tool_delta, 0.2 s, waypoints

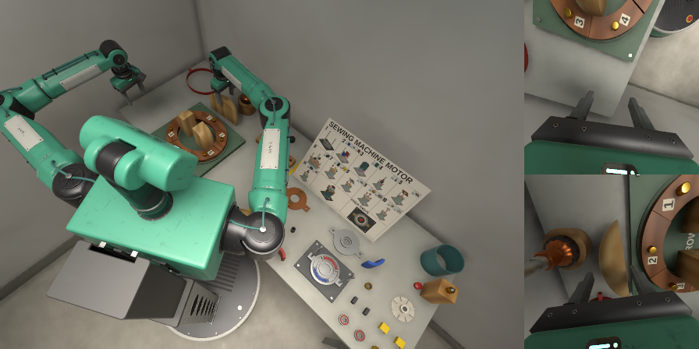R -131 899 885, 1 100 1, -65 1 -76, 68. L -497 841 812, 0 100 0, -57 0 -82, 65. Base. Camera 1015, 4 88 47, 100 -4 0

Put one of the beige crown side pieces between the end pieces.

R500500532500500500500 L500500500 B500500500
